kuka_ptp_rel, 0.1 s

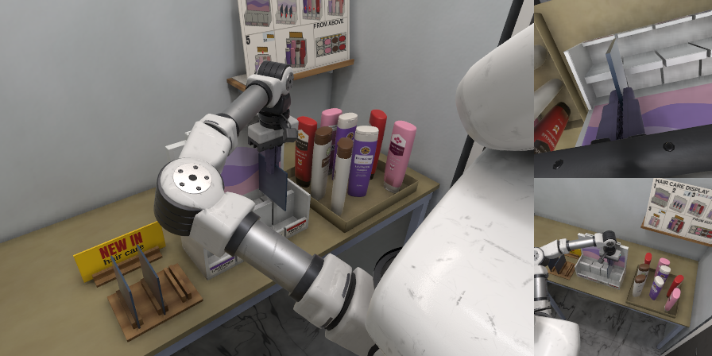R joints -24 111 81 95 69 96 118, 694 -229 201, 2 -1 -100, 20 98 -1, 3. Torso joints 605. Base. Camera 181 352 701, 56 -61 -57, -74 -68 0

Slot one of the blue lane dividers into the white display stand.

PTP_REL {A1 -0.01, A2 -0.33, A3 0.36, A4 0.26, A5 0.35, A6 -0.37, A7 -0.07}
GRIP(4.9)
